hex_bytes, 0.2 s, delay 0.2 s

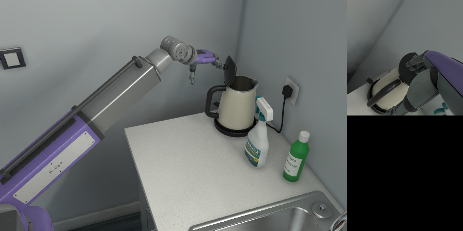R 122 716 1119, 22 96 17, 75 -27 60, 93, tips 15 -10 122, 21 103 119, 4 105 123, -13 106 120, -29 102 98. Camera 1005, 1 64 77, 100 -1 0

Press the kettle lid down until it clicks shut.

74392287B800800800000800800800800800800800800800800800800800800800
